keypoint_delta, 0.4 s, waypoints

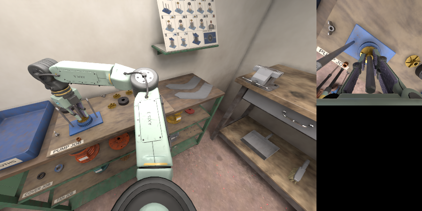R -403 409 373, 0 100 1, 37 -1 93, 18. Base. Camera 486, 0 67 74, 100 0 0

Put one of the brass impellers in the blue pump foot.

R500494501483501458517500542
